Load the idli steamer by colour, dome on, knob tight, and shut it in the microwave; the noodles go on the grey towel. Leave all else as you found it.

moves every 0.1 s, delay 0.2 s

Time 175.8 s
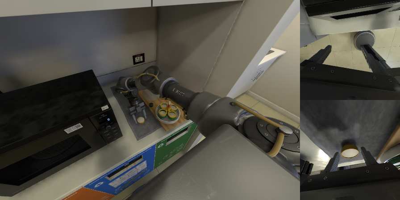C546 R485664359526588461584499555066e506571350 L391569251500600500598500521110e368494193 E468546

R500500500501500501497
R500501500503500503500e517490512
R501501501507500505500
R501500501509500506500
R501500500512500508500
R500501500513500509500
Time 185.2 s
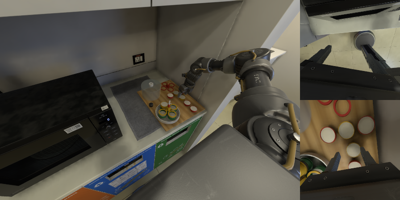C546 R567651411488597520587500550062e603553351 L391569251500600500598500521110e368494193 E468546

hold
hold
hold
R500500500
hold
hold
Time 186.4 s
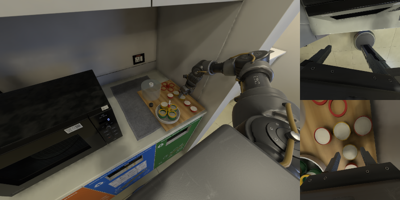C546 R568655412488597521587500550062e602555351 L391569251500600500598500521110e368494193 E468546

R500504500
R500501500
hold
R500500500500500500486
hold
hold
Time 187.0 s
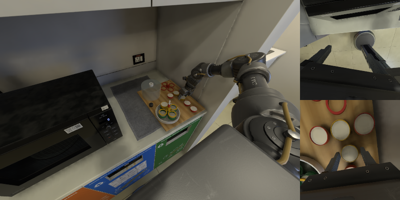C546 R568658412488597521587500550062e602556352 L391569251500600500598500521110e368494193 E468546

hold
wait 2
R500495500
R500490499
R497482494500499500500
R494477486500498500500
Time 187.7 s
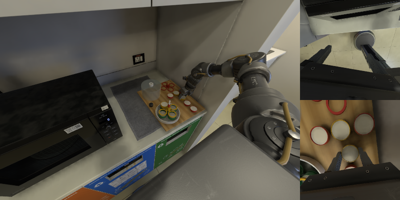C546 R568656412488597521587500550051e602555351 L391569251500600500598500521110e368494193 E468546

R488475474500496500500
R483477463500495500500
R478480455500494500500
R476483450499493500500
R476484448499493500500e511493490
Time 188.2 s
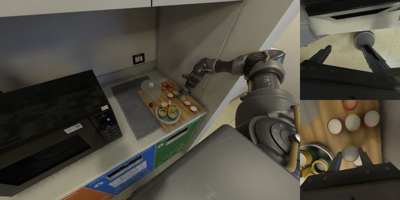C546 R560644395487597521582499557051e611551345 L391569251500600500598500521110e368494193 E468546

R476485448499493500500
R475488449500493500500
R473492451500493500500
R472499459499493500500
R472505470499494500500
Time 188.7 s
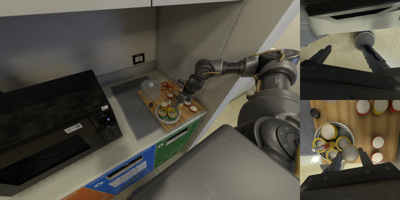C546 R547638370484597519575499566051e614549343 L391569251500600500598500521110e368494193 E468546

R476508484499495501500
R482507493
R491504499
hold
hold
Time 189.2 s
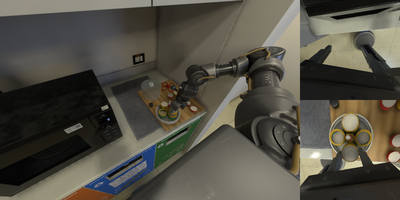C546 R538641363483597517571500571051e607549348 L391569251500600500598500521110e369494192 E468546

hold
hold
hold
hold
hold
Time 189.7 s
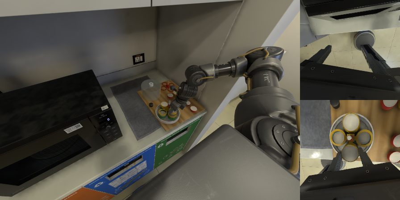C546 R538641363483597517571500570051e607549348 L391569251500600500598500521110e369494193 E468546

hold
R500503499
R500506499
R500509499
R500510500
R500510500e497502503
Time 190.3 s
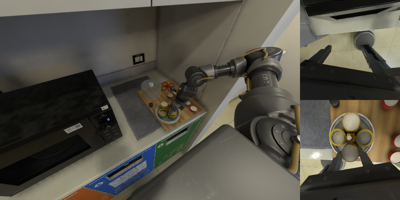C546 R538643363483597517571500570051e606550349 L391569251500600500598500521110e368494193 E468546

R500508500e497500502
R500505499
R500504499
hold
R500502500
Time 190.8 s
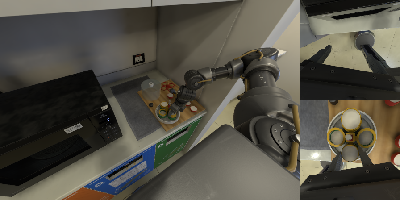C546 R538647363483597517571500570051e605551349 L391569251500600500598500521110e368494193 E468546

hold
R500501500
hold
hold
R500500500500499500511
hold
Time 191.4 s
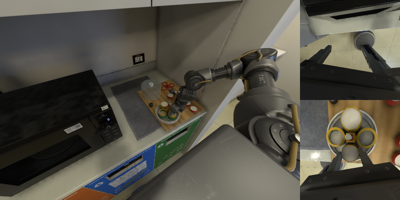C546 R538647363483597517571500570051e605551350 L391569251500600500598500521110e368494193 E468546

hold
hold
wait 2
R501496500
R502491500500500499500
R506484501500497499500
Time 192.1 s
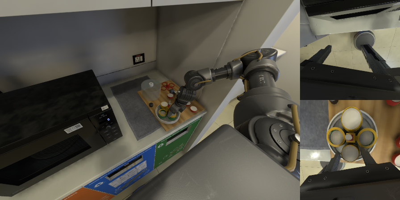C546 R538647363483597517570500571062e605551349 L391569251500600500598500521110e368494193 E468546

R512480502499494498500
R519481508499489496500
R522485516499485495500
R520493525499483494500
R516499533499482494500
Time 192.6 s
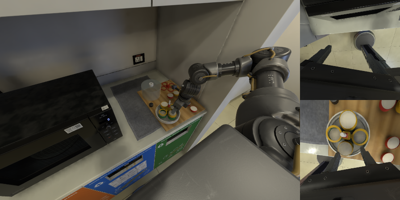C546 R545638367485598514559498580062e611548346 L391569251500600500598500521110e368494193 E468546

R511504538499481493500
R508507540499481493500e478494515
R506509540499481493500
R506510540499481494500
R507512539499481493500
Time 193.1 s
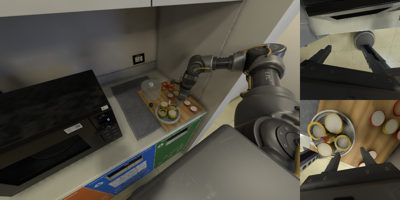C546 R551640385493599508530495595062e603546350 L391569251500600500598500521110e368494193 E468546

R507511540499481493500
R506511541499481493500e464508517
R506511541499481494500
R506512540499482494500
R507511540499482494500
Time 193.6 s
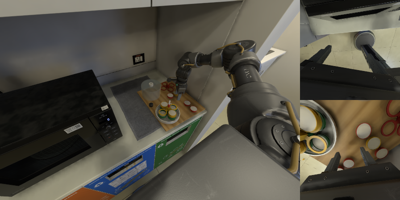C546 R555646406502600504496497600062e585549359 L391569251500600500598500521110e368494193 E468546

R506510538500482494500
R505509533500485494500
R504506524500489495500
R503504516500493497500
R502501508501496499500
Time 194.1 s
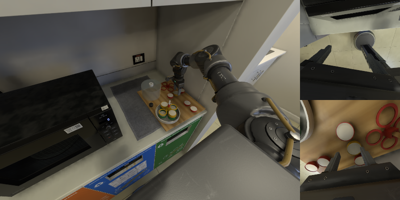C546 R558651424511599504467500595062e562556364 L391569251500600500598500521110e369494192 E468546

hold
hold
hold
hold
hold
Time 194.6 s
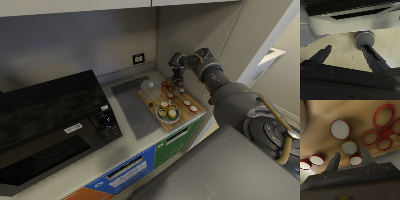C546 R558651425511599505465500594062e559558365 L391569251500600500598500521110e368494193 E468546

hold
hold
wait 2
R500503500
R500507500
R500512499
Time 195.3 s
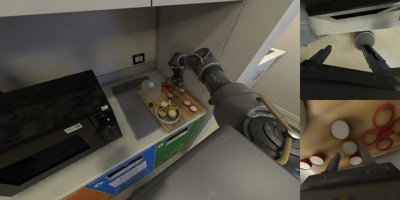C546 R558652425511599505465500594062e559558364 L391569251500600500598500521110e368494193 E468546

R500514499
R500512499
R500509500
hold
hold
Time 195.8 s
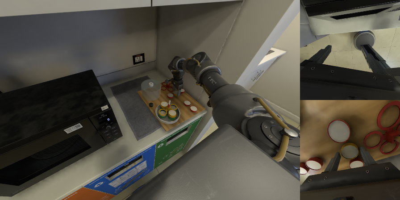C546 R558658425511599505465500594062e558563364 L391569251500600500598500521110e368494193 E468546

R500499500500501500500
R500500500499501500486
hold
hold
hold
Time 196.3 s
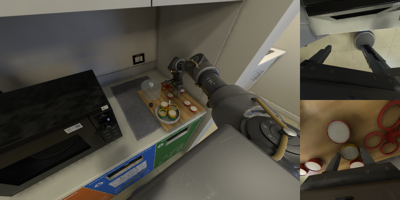C546 R558658425511599504466501594051e556564364 L391569251500600500598500521110e368494193 E468546

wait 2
R500495500
R500490499
R499483495
R498479487
R496475476500499500500
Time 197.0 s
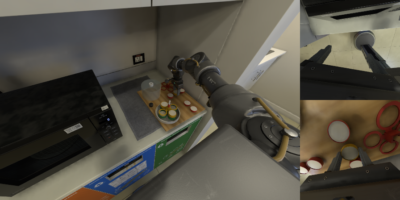C546 R557654423511599504466500594051e559560364 L391569251500600500598500521110e369494192 E468546

R495476465
R493478455500498500500
R492481449
R491482447500499500500
R491482447499499500500
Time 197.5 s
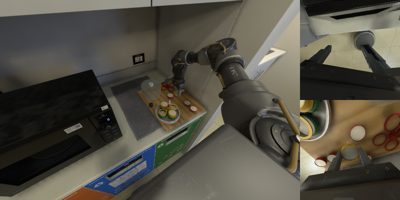C546 R554642403512599505464500593051e580546361 L391569251500600500598500521110e368494193 E468546

R491483447499499500500
R491483446499499500500
R491483446499499500500e515488492
R491483448499499500500
R486485451499499500500
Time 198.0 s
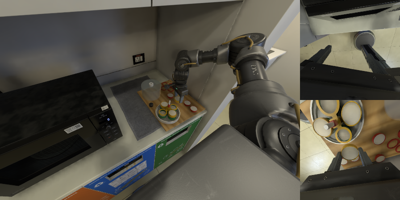C546 R550634379511599506462499593051e593540355 L391569251500600500598500521110e368494193 E468546

R479488456498499500500
R469493466498499499500
R461498476499499499500
R459507491499498500500
R463516503
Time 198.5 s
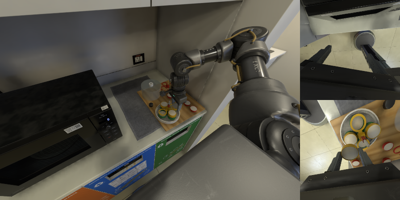C546 R537629360511599506460499592051e584536358 L391569251500600500598500521110e368494193 E468546

R472523514499499500500e467510510
R480526519e473511507
R489522517500499500500e485511505
R494515512
R497506506
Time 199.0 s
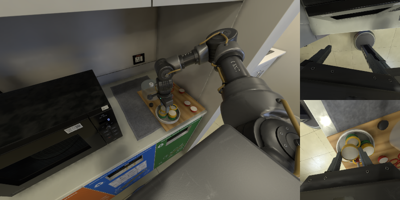C546 R524640366512599505458501591051e568541363 L391569251500600500598500521110e369495192 E468546

hold
hold
hold
hold
hold
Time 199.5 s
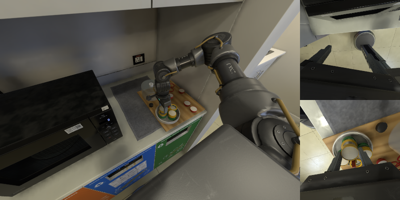C546 R523642367511599505458500591051e567543363 L391570251500600500598500521110e368495193 E468546

hold
R501502499
R501505499
R501509499
R500510500
R500509500
R500508500
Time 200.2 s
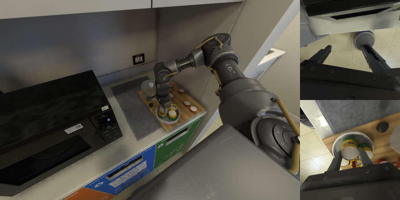C546 R524645367512599505458500591051e567545364 L391570251500600500598500521110e368495193 E468546

R500506499
R500504499
R500502500
hold
R500501500
